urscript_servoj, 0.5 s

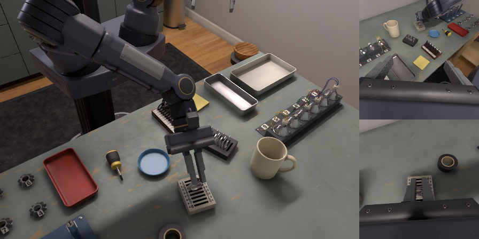R joints 10 56 27 87 66 -55 108, 681 -208 81, 67 -36 -65, -47 -88 0, 11. L joints 19 -14 -2 127 46 55 75, 370 200 283, 51 -67 -54, -81 -59 -2, 110. Torso joints 531. Camera 873 -530 666, -44 54 -72, 73 68 5
servoj([0.1717, 0.9717, 0.4638, 1.5256, 1.1580, -0.9685, 1.8797]) # right
rq_move(230) # right
servoj([0.3383, -0.2488, -0.0346, 2.2092, 0.8077, 0.9601, 1.3005]) # left
rq_move(0) # left
set_torso([0.531])

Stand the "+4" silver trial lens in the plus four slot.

servoj([0.1727, 0.9855, 0.4577, 1.5215, 1.1443, -0.9657, 1.8921]) # right
rq_move(255) # right
